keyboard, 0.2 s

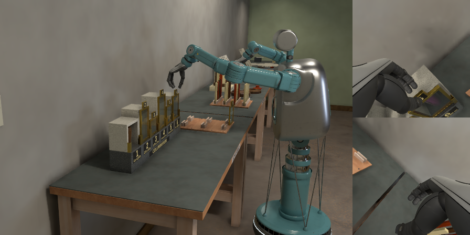R 420 347 2556, 0 100 0, -95 0 32, 56, tips 14 11 124, 21 82 126, 4 82 126. L 6 340 2057, 0 100 3, 94 1 -33, 20, tips 15 -29 124, 21 -64 125, 4 -64 125. Base. Camera 612, 0 25 97, 100 -1 0

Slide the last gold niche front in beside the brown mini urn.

L> d30 r6 w16
